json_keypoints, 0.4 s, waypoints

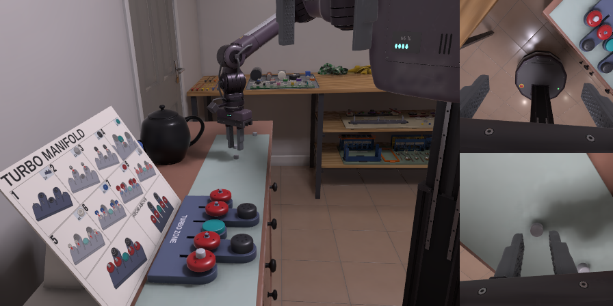R 202 -561 51, 0 0 -100, 25 -97 0, 30. L 505 86 436, 0 0 -100, 0 -100 0, 110. Camera 861 425 475, -51 -79 -35, -83 56 -5
{"right": {"points": [201.2, -561.3, 171.3, 195.3, -536.8, 51.4, 207.8, -584.8, 51.2]}, "left": {"points": [505.0, 85.7, 555.8, 504.7, 20.9, 435.7, 504.8, 150.9, 435.9]}}

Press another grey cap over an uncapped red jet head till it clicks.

{"right": {"points": [200.9, -562.3, 141.5, 194.6, -538.1, 21.5, 207.1, -586.1, 21.4]}, "left": {"points": [505.3, 85.3, 555.9, 505.0, 20.5, 435.8, 505.1, 150.5, 436.0]}}
